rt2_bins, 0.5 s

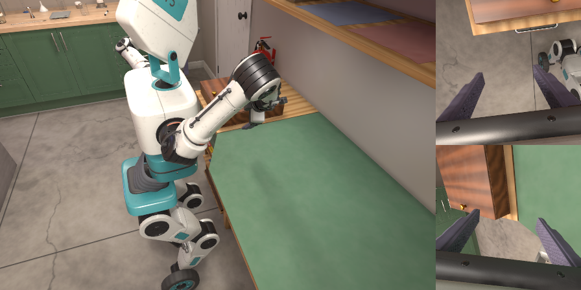R 385 23 169, 2 68 -73, -28 -70 -66, 102. L 238 495 202, 0 0 -100, -2 -100 0, 89. Base. Camera -36 -818 812, 25 71 -66, 94 -34 -1

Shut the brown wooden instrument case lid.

1 128 128 128 128 128 128 51 128 128 128 128 128 128 76 128 128 128
